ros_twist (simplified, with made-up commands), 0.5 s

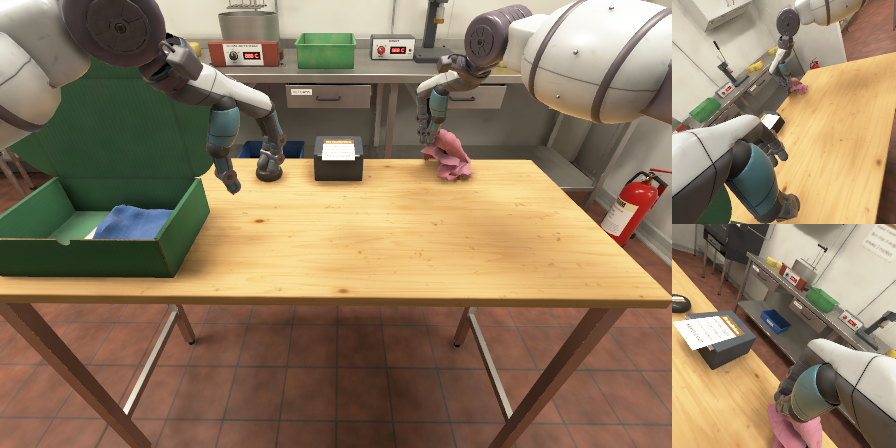R 1002 -217 110, 1 0 -100, 94 33 1, 0, tips 21 51 154, 30 61 154, 3 60 154. L 724 132 166, 0 0 -100, -82 57 -1, 56, tips 22 -20 153, 30 -96 155, 6 -96 154. Base. Head 0 37. Camera 262 0 413, 80 0 -60, 0 -100 0

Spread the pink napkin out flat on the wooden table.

right_twist: {linear: {x: -0.078, y: 0.000, z: 0.045}, angular: {x: 0.00, y: 0.00, z: 0.00}}
right_gripper: {position: 0.000}
right_thumb: {thumb_x: 0.000, thumb_y: 0.000, thumb_z: 0.000}
right_index: {index_x: 0.000, index_y: 0.000, index_z: 0.000}
right_middle: {middle_x: 0.000, middle_y: 0.000, middle_z: 0.000}
left_twist: {linear: {x: 0.000, y: 0.000, z: 0.000}, angular: {x: 0.00, y: 0.00, z: 0.00}}
left_gripper: {position: 0.056}
left_thumb: {thumb_x: 0.000, thumb_y: 0.000, thumb_z: 0.000}
left_index: {index_x: 0.000, index_y: 0.000, index_z: 0.000}
left_middle: {middle_x: 0.000, middle_y: 0.000, middle_z: 0.000}
cmd_vel: {linear: {x: 0.000, y: 0.000}, angular: {z: 0.000}}
head: {pan: 0.00, tilt: 0.00}
